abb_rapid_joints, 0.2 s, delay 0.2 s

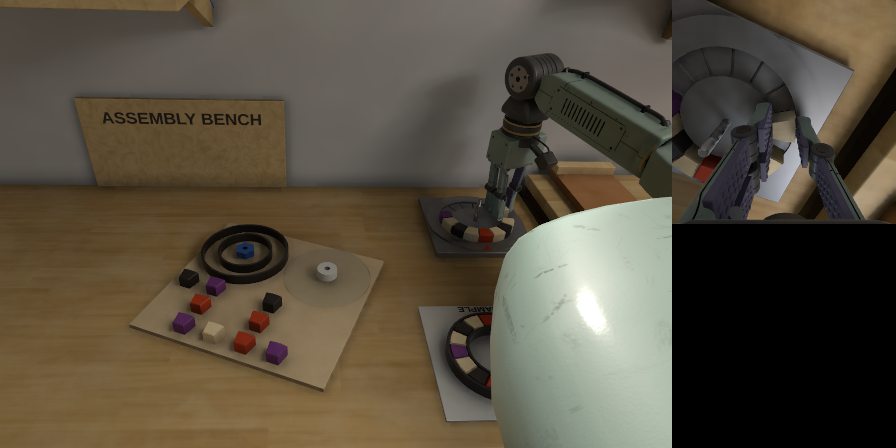R joints 44 103 -87 68 101 -98 2, 838 -103 40, 0 0 -100, 38 -93 0, 21. Torso joints 611. Base. Camera 44 261 543, 82 -5 -57, -4 -100 3
MoveAbsJ [44.4,102.9,-86.8,68.0,100.9,-97.8,2.5], vmax, fine, tool0;
g_MoveTo 21.3;
Set_torso [611.0];
Set_base [0.0,0.0,0.0];

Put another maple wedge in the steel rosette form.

MoveAbsJ [44.4,103.2,-88.0,68.1,101.6,-96.9,2.4], vmax, fine, tool0;
g_MoveTo 16.7;
